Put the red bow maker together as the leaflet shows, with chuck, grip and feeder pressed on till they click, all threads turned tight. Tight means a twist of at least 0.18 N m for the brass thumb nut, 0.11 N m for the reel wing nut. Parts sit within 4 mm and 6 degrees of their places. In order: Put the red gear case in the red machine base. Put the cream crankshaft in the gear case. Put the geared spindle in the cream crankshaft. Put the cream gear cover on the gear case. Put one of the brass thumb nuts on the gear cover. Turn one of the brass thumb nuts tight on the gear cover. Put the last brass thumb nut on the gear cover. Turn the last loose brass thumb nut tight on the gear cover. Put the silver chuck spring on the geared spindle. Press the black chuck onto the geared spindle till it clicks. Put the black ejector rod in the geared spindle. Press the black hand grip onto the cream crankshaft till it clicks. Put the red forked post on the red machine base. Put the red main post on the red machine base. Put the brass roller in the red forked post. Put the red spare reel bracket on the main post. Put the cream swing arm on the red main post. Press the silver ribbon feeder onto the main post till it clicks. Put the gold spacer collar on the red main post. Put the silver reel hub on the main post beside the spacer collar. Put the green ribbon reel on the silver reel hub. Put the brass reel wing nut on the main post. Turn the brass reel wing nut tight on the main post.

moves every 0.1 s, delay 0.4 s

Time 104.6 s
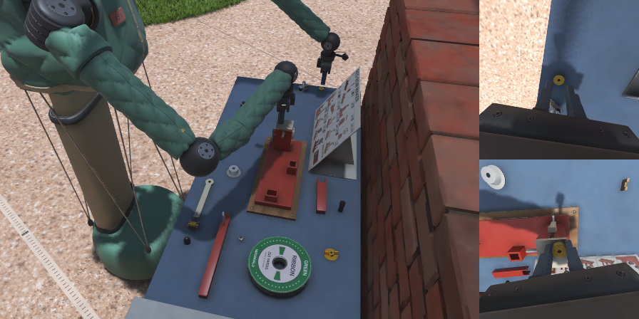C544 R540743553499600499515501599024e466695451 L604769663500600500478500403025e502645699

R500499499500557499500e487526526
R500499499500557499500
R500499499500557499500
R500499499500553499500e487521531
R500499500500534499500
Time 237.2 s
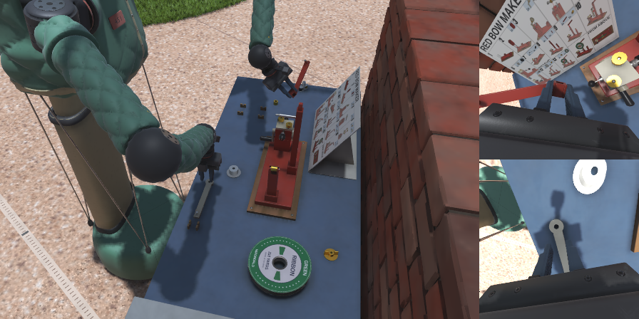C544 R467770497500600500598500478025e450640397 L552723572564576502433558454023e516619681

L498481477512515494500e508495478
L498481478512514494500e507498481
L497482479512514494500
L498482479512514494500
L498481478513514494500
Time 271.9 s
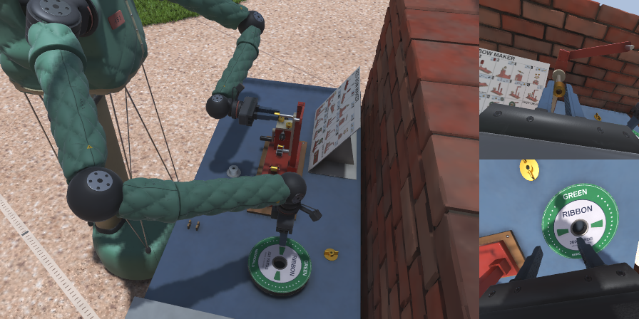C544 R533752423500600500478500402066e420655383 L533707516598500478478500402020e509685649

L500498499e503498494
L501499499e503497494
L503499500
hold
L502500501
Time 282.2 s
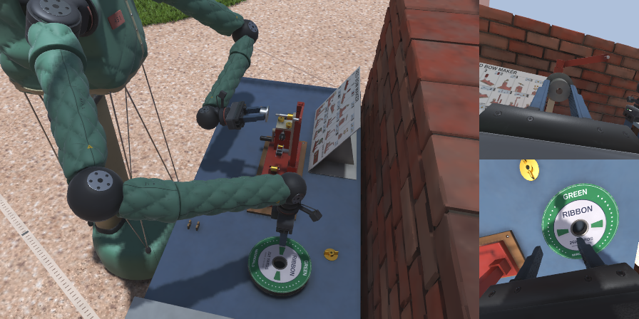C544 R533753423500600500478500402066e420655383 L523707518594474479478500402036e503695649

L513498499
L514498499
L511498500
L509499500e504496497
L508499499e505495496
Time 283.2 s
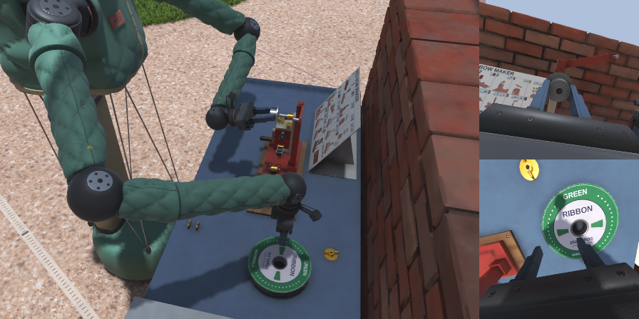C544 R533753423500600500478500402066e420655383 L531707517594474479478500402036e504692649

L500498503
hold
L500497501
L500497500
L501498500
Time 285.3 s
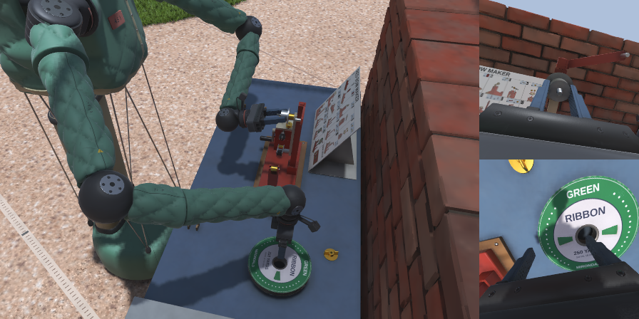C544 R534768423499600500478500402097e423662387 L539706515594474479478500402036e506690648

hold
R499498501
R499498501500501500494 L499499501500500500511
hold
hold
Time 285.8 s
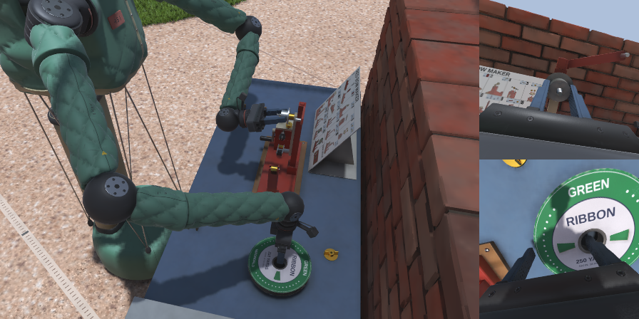C544 R534773424499600500478500402097e424664389 L539706515594474479478500402036e506690648

R499498501499500500494
hold
R499498501500500500494
R499498501
hold
R499496501 L498499502
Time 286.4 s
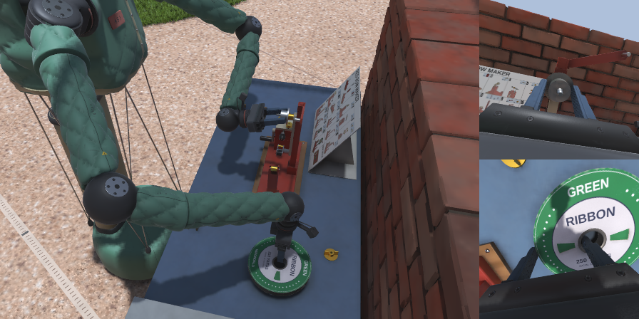C544 R534773424499600500477500403084e424664389 L539707515594474479478500402047e506690648

R499487501500499499494 L490501504
R497474501498499498500e500490496 L480504507
R489462502494497493500e488482488 L472506513e494507505
R481455505491494488500e476479483 L469506522e493506512
R475454513490493485500 L476503535e492501527
R475457522490493485500 L488499546e492494539
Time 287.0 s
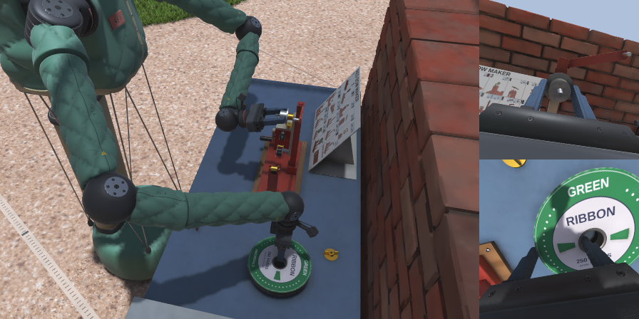C544 R533771423500600500478500402083e422662387 L537707516594474479478500402047e505692649

R477462530489493486500 L501495551e494485545
R479466534489493486500 L508494551e494481545
R480469537490494486500 L513491548e494478543
R480470540490494485500 L516488547e492476544
R481471544489493485500 L518485545e492474543
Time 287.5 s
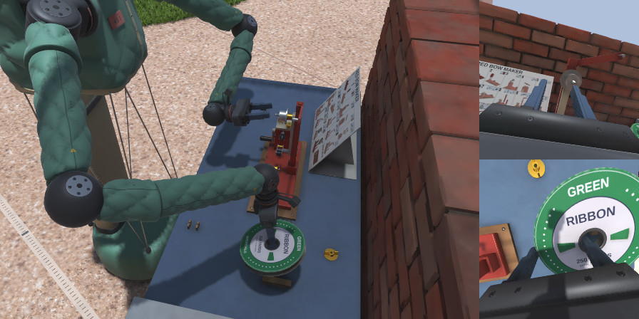C544 R524751428521597487486490402082e409652378 L526709529594474479478500402047e501692660

R483473546489493486500 L518483543e492473539
R485474549489493485500 L518484538e492475534
R487476551489493485500 L515486531e492480527
R489479552489493485500 L511488523e494485519
R492480552490493485500 L506491516e496490512
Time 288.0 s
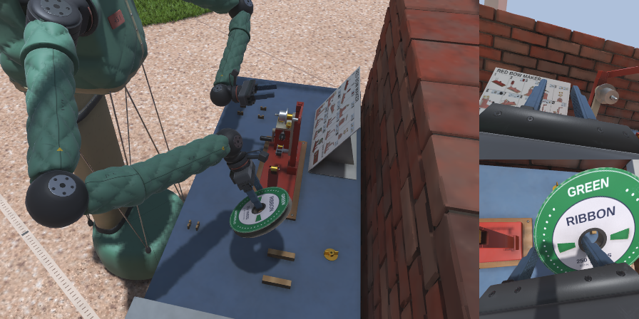C544 R514735448548583473493473404082e403651376 L533705554594474479478500403047e497680685

R494482555490493485500 L503495509
R495484556489493485500
R498485556489493485500
R502487556489493485500 L498498500
R505490555489493485500e545524540
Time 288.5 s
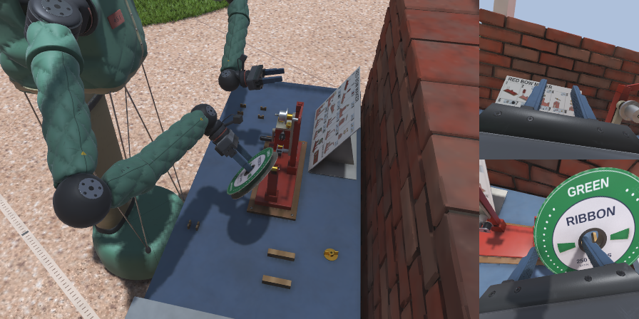C544 R508723474572561467495457410082e413661383 L540698569594474479478500402047e493670699

R509493556489493485500e546520542
R514495554489493485500e544517544
R520498550490493485500e540513542
R528503541490493486500e534507536
R533505531491494487500e529501530
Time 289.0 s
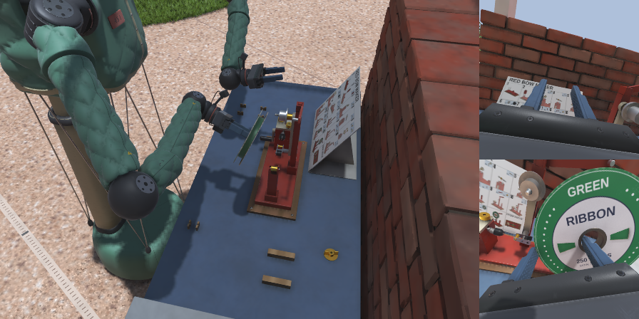C544 R508716504589533468492441419082e435676401 L541698570594474479478500402047e492670700

R528503514494496492500
R521501502497498496500
R510499496
L498498499
hold
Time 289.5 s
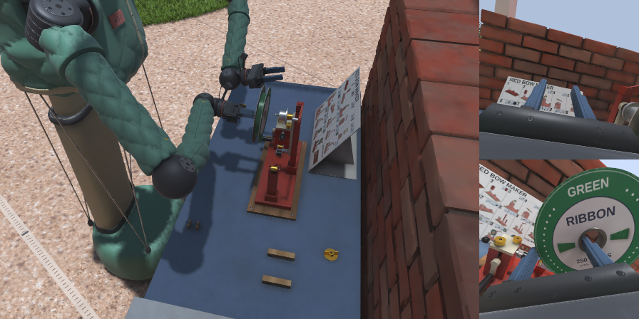C544 R523717529597501476483430431082e457682423 L541698570594474479478499402047e492670700

R499498499
hold
hold
R499498498 L499499498
hold
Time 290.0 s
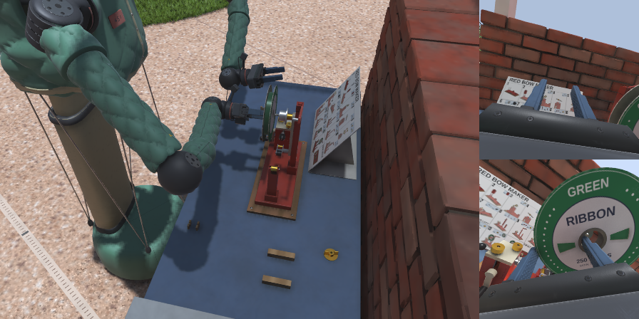C544 R527718529597499477483429432082e457681423 L541698570594474479478500402047e492670700

L498498498
hold
hold
hold
R504499498
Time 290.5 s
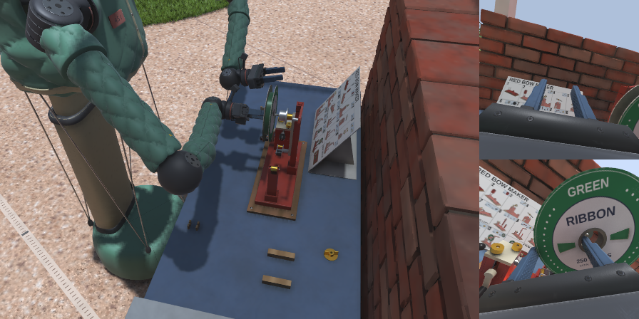C544 R527718528597499477483429432082e457681422 L541698570594474479478500402047e492670699

R509499496
R510499496500499500500
R508498497
R504498497
R502498498
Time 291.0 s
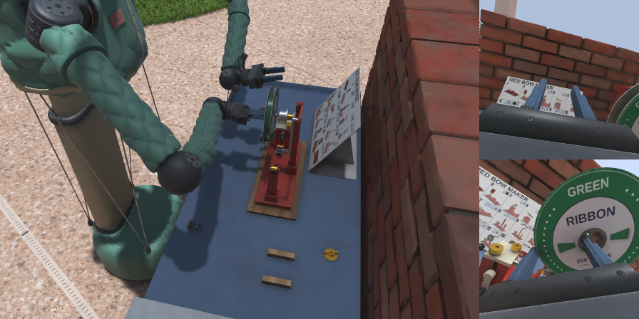C544 R529718528597499477483429432082e457680422 L541698570594474479478500402047e492670699

R500499499
R500500500
R500500500
R500498500
R500497500
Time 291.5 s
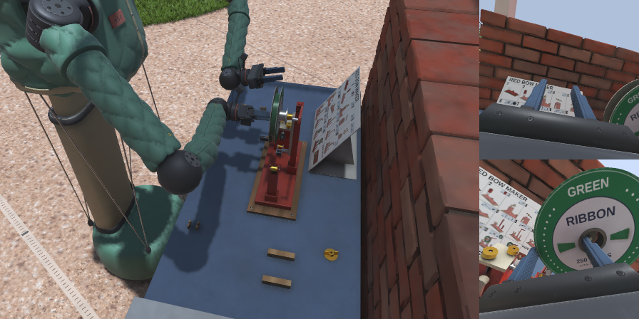C544 R532718527598499478484429431082e457679421 L541698570594474479478500402047e492670699

R500497500
R500497499
R500497498
R501498497
R503499498
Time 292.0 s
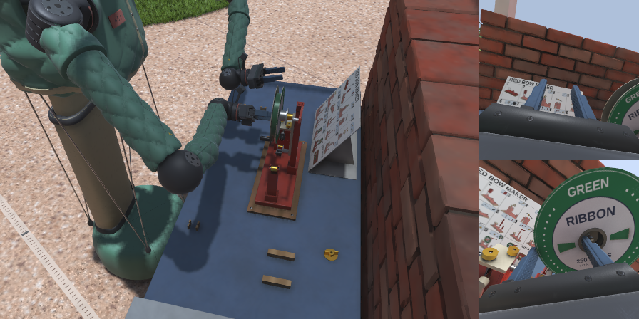C544 R533718527598499478484429431082e457679422 L541698570594474479478500402047e492670699

hold
hold
hold
hold
hold
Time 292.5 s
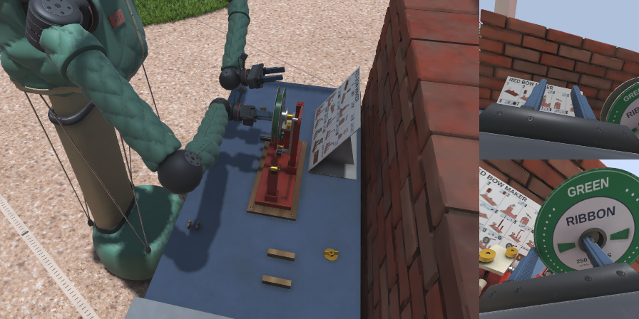C544 R534718527598499478484429431082e458679422 L541698570594474479478500402047e492670699

hold
hold
R502498499
R504498498
R505498498
R504498498
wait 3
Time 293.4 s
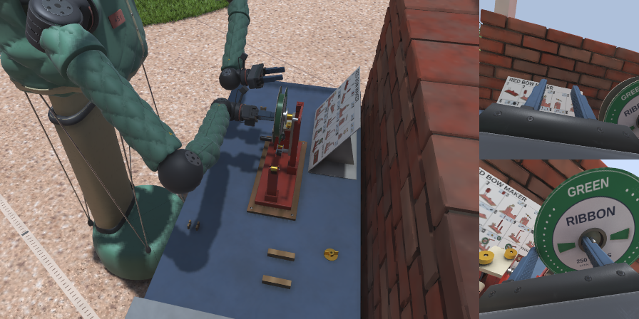C544 R536718526598499478484429431082e458679422 L541698570594474479478500402047e492670699

R499499499500500500511
hold
hold
hold
R496498500
R493499502e503500502
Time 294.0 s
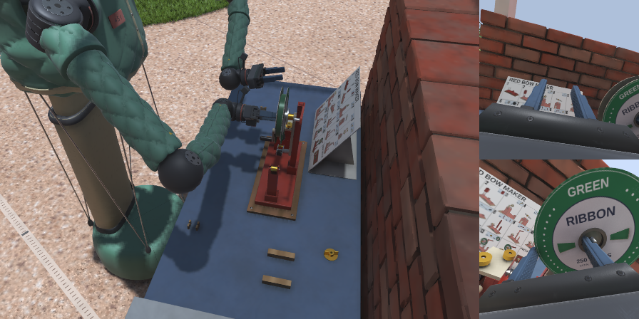C544 R537718526598500478484429431093e458679422 L541698570594474479478500402047e492670699

R488499503e502501502
R483499503e500503502
R481496500
R483492496
R487486489
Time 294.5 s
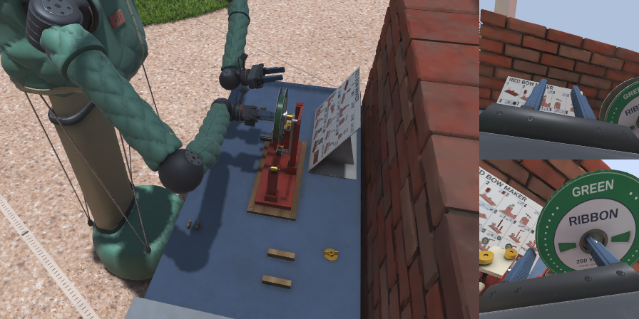C544 R535718527598499478484429431093e458679422 L541698570594474479478500402047e492670699

R490479481
R495477478
R499480480
R504486486
R509494492
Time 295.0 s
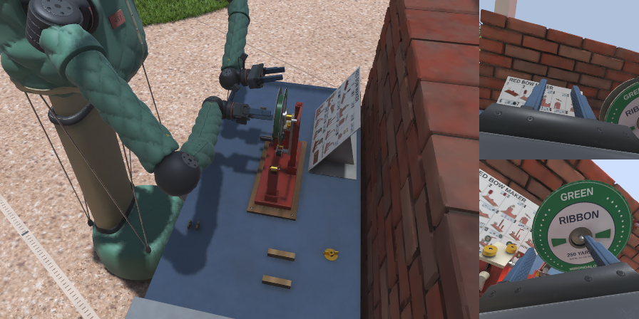C544 R527714525598499478484429431093e456678419 L541698570594474479478500402047e492670699

R512498495
R512499497e505494502
R510498498
R508498498
R505499497
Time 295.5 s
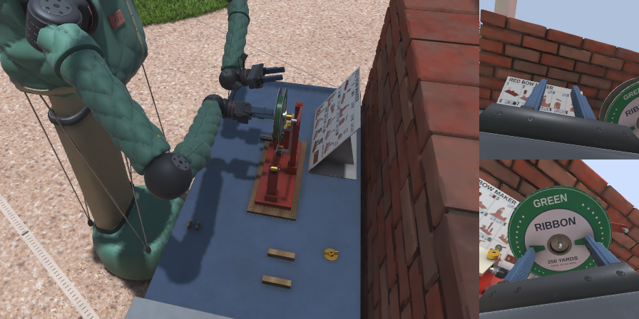C544 R530707517598499478484429431093e452672411 L541698570594474479478500402047e492670700

hold
hold
hold
hold
hold
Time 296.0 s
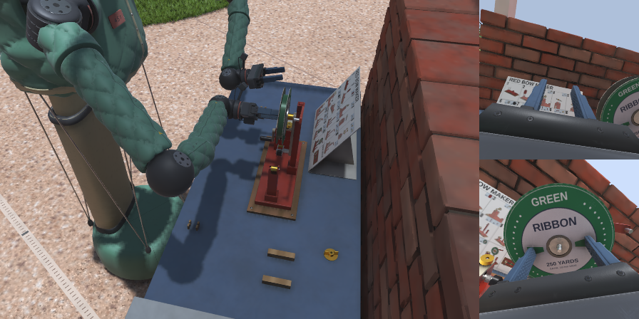C544 R534707516598499478484429431093e453670412 L541698570594474479478500402047e492670699

R489499502500500500494
R478498502501501501500
R468495492504503506500
R464492479507504511494
R471494465508505514500e472487470
R483499455509505515494e468481467
R496504451509506515500e467479467
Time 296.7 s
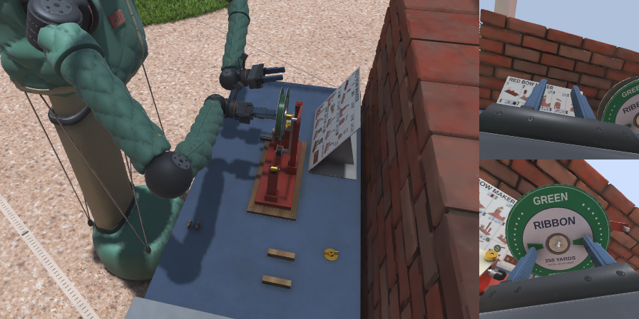C544 R529707516597501477485430431087e452671411 L541698570594474479478500402047e492670699

R503507449509506515494e467478470
R508510448509506515500e468476472
R512512449510506515494
R515514451509505515500
R517515452509505515494
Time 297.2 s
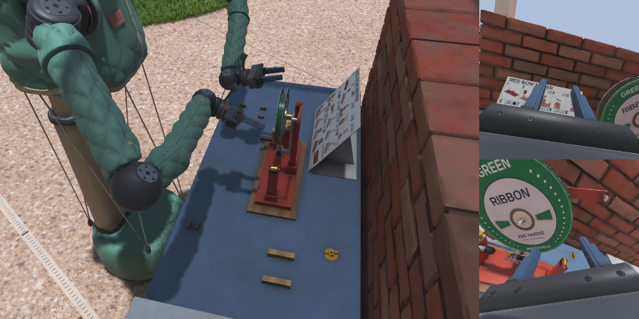C544 R520707496591530471495438422069e437665396 L541698569594474479478500402047e492670700

R519517454509505515500
R521519456509505515494
R523519458508505514500
R524520459508506514494
R524521463508505514500
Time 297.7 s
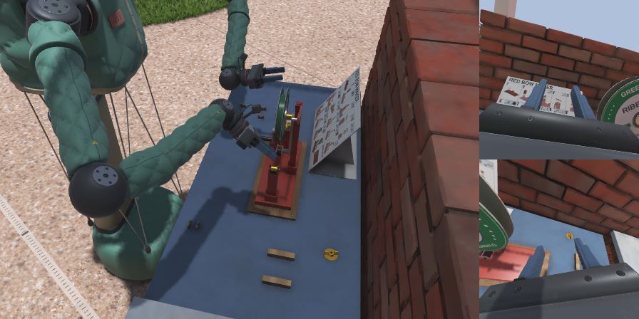C544 R527715469576558470502452412057e421653384 L541698569594474479478500402047e492670699

R526522464508505514495
R527523466508505513500
R527524467508505513500 L499499501
R528526469508505513500
R529527471508505514500
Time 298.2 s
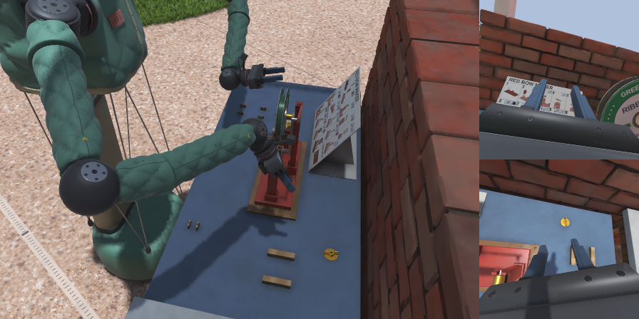C544 R541727447555580474504467406040e419648381 L541698569594474479478500402047e492670699

R530530474508505514500e540510524
R531530477508505513500
R530532481508505513500
R529534485508505513500
R527536492508505513500
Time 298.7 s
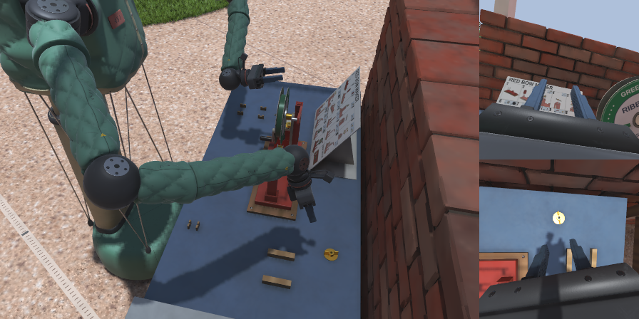C544 R556742430530594484501482402040e429649386 L541698569594474479478500402047e492670699

R522536497507504512500
R513529501504503508500
R503521502501501504500
R498509501500500501500
R498501501
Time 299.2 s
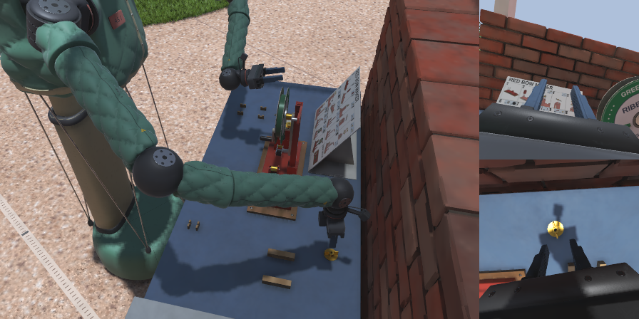C544 R572761422506600497495498400040e449658402 L541698569594474479478500402047e492670700

hold
R499499501
hold
hold
hold
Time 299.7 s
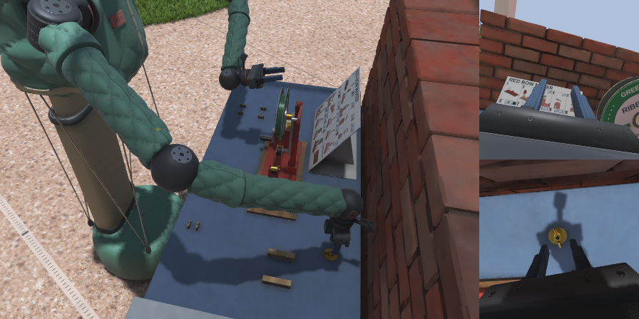C544 R575768422500600500493500400040e457664412 L540698569594474479478500402047e492670700

R499498501
R499498501
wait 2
R499509502500498500500
R498519502500497500500e512513520
R498522502e513514522
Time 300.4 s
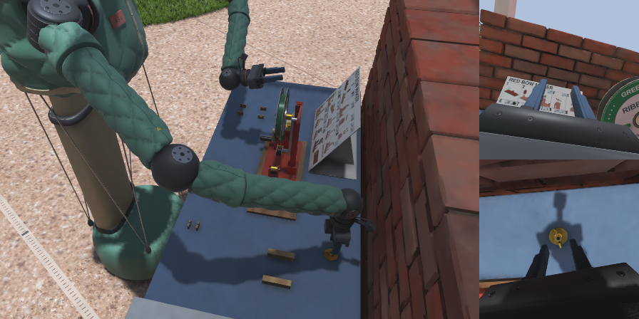C544 R575769422500600500493500400040e457664412 L541698569594474479478500402047e492670700

R500517501
R499514501500499500500
R498510500
R498505500
hold
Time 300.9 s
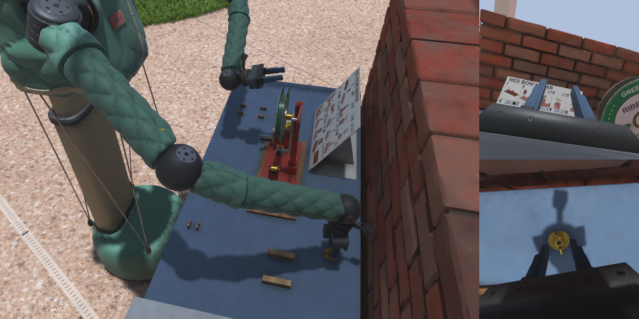C544 R575776423500600500496500400040e458667415 L541698569594474479478500402047e492670700

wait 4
R499497500
hold
hold
hold
R498498501500500500460
